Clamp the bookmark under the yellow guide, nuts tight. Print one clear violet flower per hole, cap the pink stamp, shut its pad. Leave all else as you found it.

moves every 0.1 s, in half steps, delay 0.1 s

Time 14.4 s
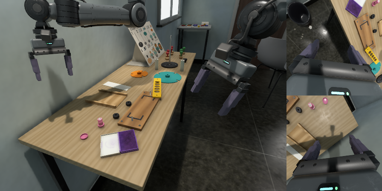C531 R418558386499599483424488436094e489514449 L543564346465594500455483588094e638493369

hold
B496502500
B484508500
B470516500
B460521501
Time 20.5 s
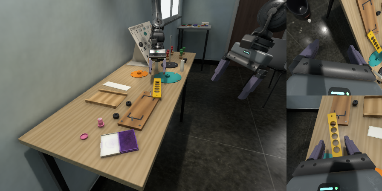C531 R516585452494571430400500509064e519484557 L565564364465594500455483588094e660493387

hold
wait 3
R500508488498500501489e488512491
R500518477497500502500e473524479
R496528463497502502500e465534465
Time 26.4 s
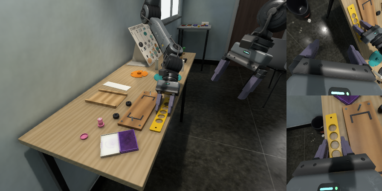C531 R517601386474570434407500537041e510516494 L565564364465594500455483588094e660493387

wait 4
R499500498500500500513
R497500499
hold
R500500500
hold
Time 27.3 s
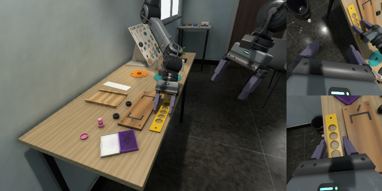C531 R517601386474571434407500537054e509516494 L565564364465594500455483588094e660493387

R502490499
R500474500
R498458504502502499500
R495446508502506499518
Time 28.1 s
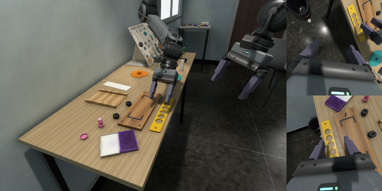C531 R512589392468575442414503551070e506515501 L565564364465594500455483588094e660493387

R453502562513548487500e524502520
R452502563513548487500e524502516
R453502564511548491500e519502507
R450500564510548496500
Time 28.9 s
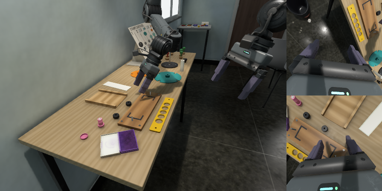C531 R489590422449585489476498597072e512516504 L565564364465594500455483588094e660493387

R456498558505546509500e510506475
R459498551505540511500e529508475
R460498546501538513500e580510477
R456496555502542518500e614506472
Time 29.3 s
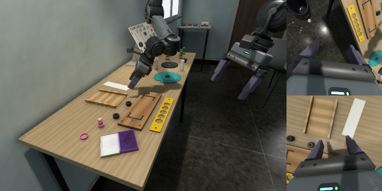C531 R479589433443582508509497600072e521517499 L564564364465594500455483588094e660494387

R455498565504544521500e604502462
R455496565504544521500e575498454
R457494559504542521500e551496453
R470496542503530517500e528496462
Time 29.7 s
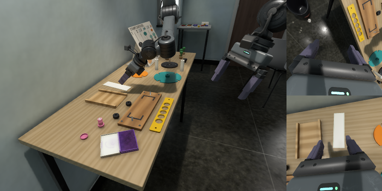C531 R470588446438574527538498592072e536518493 L565564364465594500455483588094e660494387

R483498522502516511500e515498474
R492500510500508504500
R498500501
hold
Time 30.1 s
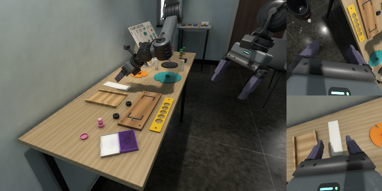C531 R467588450437570535549500587072e540517488 L565564364465594500455483588094e660494387

hold
hold
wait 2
R491508505500500500489e503498498
R480518513
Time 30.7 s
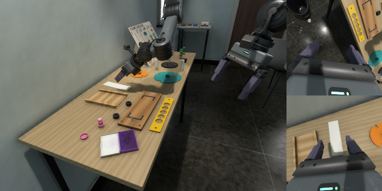C531 R467588450437570535549500587072e540517487 L565564364465594500455483588094e660494387

R468528520
R461534524
R464536522
R471532518
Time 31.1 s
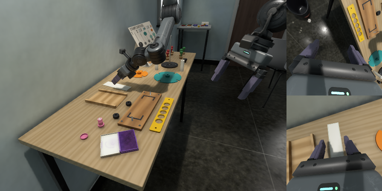C531 R459596455437569536549500587061e536517488 L565564364465594500455483588094e660493387

R485528509
R493522504
R500514500
R500508500
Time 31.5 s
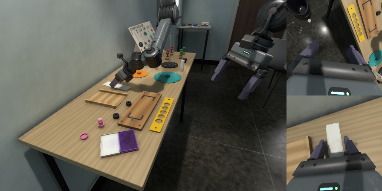C531 R456601457437569535549500587061e533518487 L565564364465594500455483588094e660493387

hold
R500500500
R500500500500500500486
hold
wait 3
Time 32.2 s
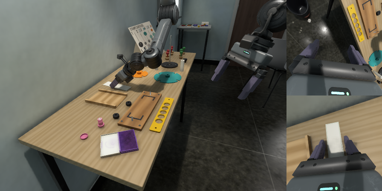C531 R456601457437569535549500587059e533518487 L565564364465594500455483588094e660493387

hold
hold
hold
R500484500
R500464500
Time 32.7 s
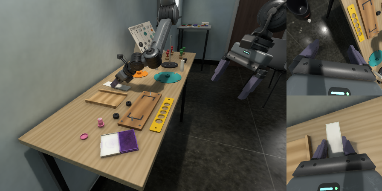C531 R456601457437569535549500587049e533518487 L565564364465594500455483588094e660493387

R501448497500500500497
R502440496500498500500
R509448485501486502500
R517466471501474502500
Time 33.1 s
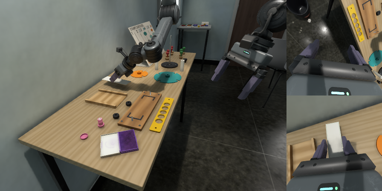C531 R457591456437570534548500588049e535517491 L565564364465594500455483588094e660493387

R526484458500462500500
R531496448500454500500
R534502444500452500500
R535502443500452500500
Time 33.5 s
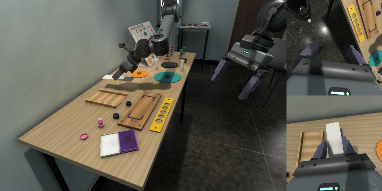C531 R463586446429569514519500598049e538516503 L565564364465594500455483588094e660493387

R537500442500452500500
R538500444500452500500
R538502444500452500500
R537500442498452501500e464494541
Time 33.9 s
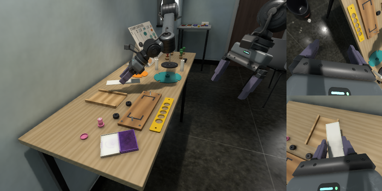C531 R471586433429569488482499598049e536514512 L565564364465594500455483588094e660493387

R538500444497452499500e447494540
R539500445499452498500e443492533
R540502447500452500500e430490524
R541502444500452500500e429490518
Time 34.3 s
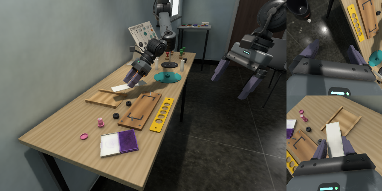C531 R480586421438569463448500585049e523513518 L565564364465594500455483588094e660493387

R539500445500452500500
R544500445499450498500
R544500445499452498500
R540502447500454500500
